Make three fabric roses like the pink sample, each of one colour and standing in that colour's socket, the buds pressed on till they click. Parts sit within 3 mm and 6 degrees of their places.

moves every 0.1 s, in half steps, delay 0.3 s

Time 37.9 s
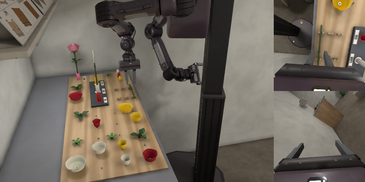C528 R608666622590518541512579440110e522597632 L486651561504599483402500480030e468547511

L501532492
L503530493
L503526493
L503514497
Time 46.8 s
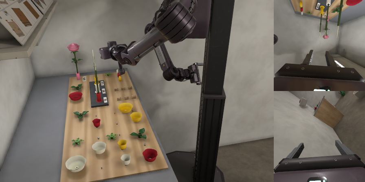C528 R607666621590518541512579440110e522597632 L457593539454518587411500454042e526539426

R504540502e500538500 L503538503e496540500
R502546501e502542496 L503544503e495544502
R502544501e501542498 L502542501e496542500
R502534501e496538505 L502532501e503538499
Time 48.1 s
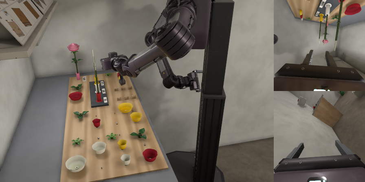C528 R607679621590518541512579440110e522610631 L456606538454521586412500453042e527551426

L468534447471484481500
R501500503 L464536446472484479500
L464538446472486479500
L465538444472486479500
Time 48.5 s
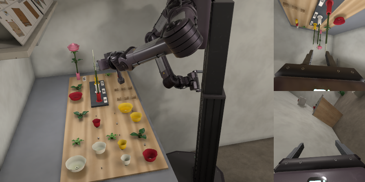C528 R608679621590518541512579440110e522610631 L451611529449541576417501444042e532550425

L466538447473484477500
L467538451473484477500
L463536454473484477500
L461536459475484476500
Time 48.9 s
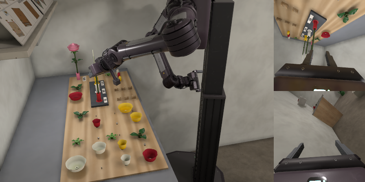C528 R607679621590518541512579440110e522610632 L442621515451566557425501434042e528550426

L459536468476486475500
L458534476476486475500
L453530489476484475500
L452530501477484473500e394494566
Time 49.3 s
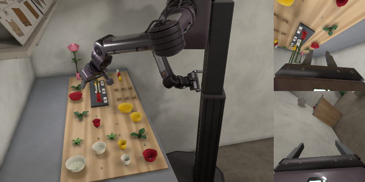C528 R607679621590518541512579440110e522610632 L434628506457581540433501426042e514551430

L459536509477486473500
L468544508477486473500
L481552503479484472500
L489554500481484472500
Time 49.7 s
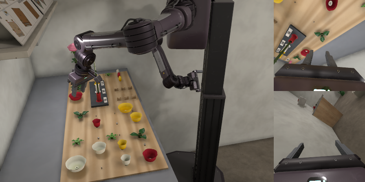C528 R607679621590518541512579440110e522610631 L423636504472594521442501419042e493550443

L498554499482486475500
L504546500487490479500
L504526500494494489500
L504506502497498497500
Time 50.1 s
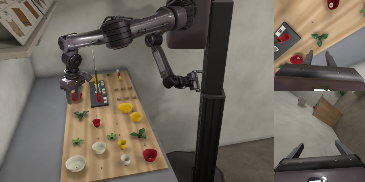C528 R607679621590518541512579440110e522610631 L419649504494600503452500412042e478554460

hold
hold
hold
hold
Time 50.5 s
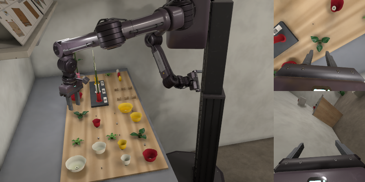C528 R607679621590518541512579440110e522610631 L419652504500600500455500411042e476555465

L503512499500498500500
L505526498500496500500
L505530498
L503528499
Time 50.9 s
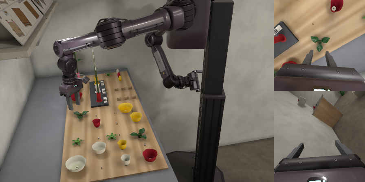C528 R607679621590518541512579440110e522610631 L419654504500600500456500410042e476556465

L502526501e494508515
L504522502
L502510501
hold
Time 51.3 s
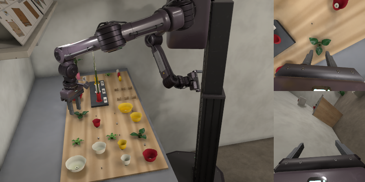C528 R607679621590518541512579440110e522610631 L419661504500600500456500410042e475559467

hold
L504498502500500500478
hold
hold
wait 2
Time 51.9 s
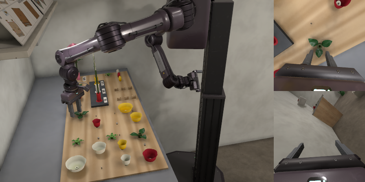C528 R607679621590518541512579440110e522610631 L420662504500600500456500410042e475559467

hold
hold
hold
L500482504500500500493
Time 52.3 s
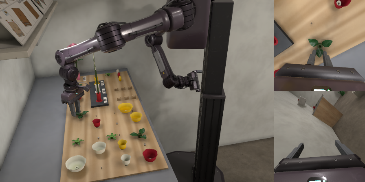C528 R607679621590518541512579440110e522610631 L420662504500600500456500410024e475559467

L500464511500502500504
L496448531500506500500
L493438551500510500500
L491430568500512500500
L488428575500512500500e474454556
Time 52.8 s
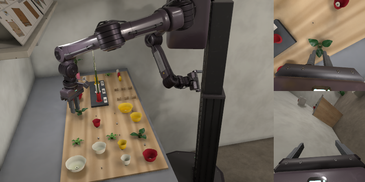C528 R607679621590518541512579440110e522610631 L419656507500600500454500411024e474557468

L489426578500512500500e478436567
L492424579500512500500e483436566
L501426579500512500500e489440567
L509426576498512499500e496444561
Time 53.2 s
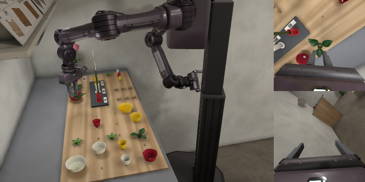C528 R607679621590518541512579440110e522610631 L415638525500600500445500416024e470547478

L519424573500514500500e500446556
L529426571500514500500e507442551
L536426568500512500500e512438549
L544426566500512500500e514444543
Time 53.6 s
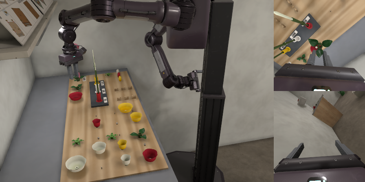C528 R607679621590518541512579440110e522610631 L417622542500600500437500422024e469533490

L549430564500512500500e518446538
L550432561500512500500e520448539
L547442553500512500500e518460534
L541456546501510498500e517470531
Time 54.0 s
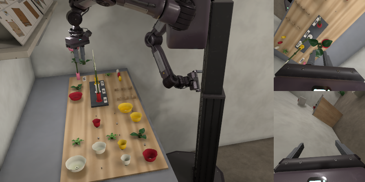C528 R607679622590518541512579440110e522610631 L425608555499600500431500427024e472520499

L527482529501508498500e513480525
L515500515e506492516
L507504505
hold
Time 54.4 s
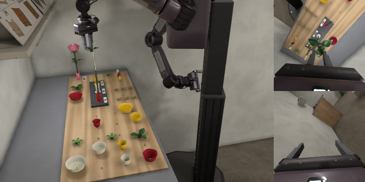C528 R608679622590518541512579440110e522610631 L433599565500600500426500433024e476512505

hold
hold
hold
hold
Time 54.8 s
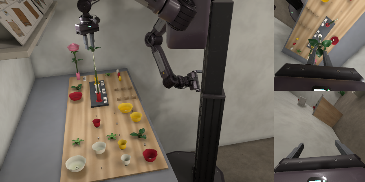C528 R607679622590518541512579440110e522610632 L434600566500600500425500433024e476512505

L502500496
L502500494
hold
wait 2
L503512497
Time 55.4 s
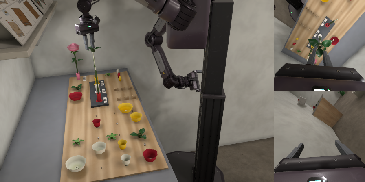C528 R607679622590518541512579440110e522610632 L434600565500600500425500433024e476512505

L502526496
L502530496
L501528498
L503530499
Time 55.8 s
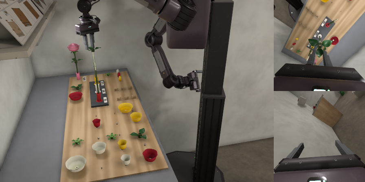C528 R608679622590518541512579440110e522610632 L434602565500600500425500433024e475514505

L503536499
L503542497
L503546499
L501548498e492522509
